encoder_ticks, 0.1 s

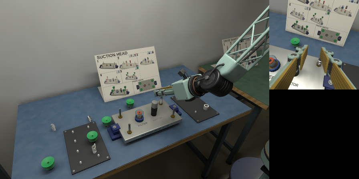R joints 22 30 118 -92 45 -40, 669 -510 162, 10 -80 -59, -99 -12 0, 42. Torso joints 24. Base. Camera 1161 93 707, -39 -72 -57, -88 47 1
2293,2394,3391,1007,2562,1592,42,24,0,0,2048

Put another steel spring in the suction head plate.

2284,2420,3289,1199,2605,1467,42,24,0,0,2048
